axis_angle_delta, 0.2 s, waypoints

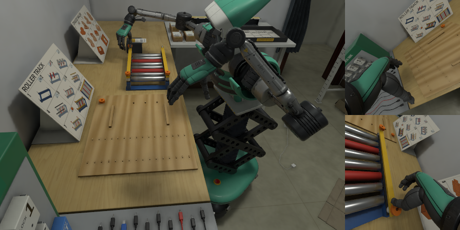R 518 -569 108, 0 0 -100, 73 68 0, 37, tips 28 18 125, 24 70 126, 6 70 126, -10 40 66, -21 39 60. L 418 345 302, 0 0 -100, -99 17 0, 96, tips 15 12 123, 21 -106 124, 4 -106 125, -13 -107 122, -28 -104 102. Base. Camera 654 915 710, -24 -75 -62, -96 28 4

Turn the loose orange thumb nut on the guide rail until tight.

right position: 0.0 -2.3 -0.1; rotation: -0.47 -0.83 0.28 0.3; gripper: 2.9; thumb: -0.6 0.8 -0.1; middle: 0.0 0.0 0.0; ring: 0.0 0.0 -0.1; little: 0.0 0.0 0.0
left position: 0.1 -0.1 0.0
base: 0.0 0.0 0.0
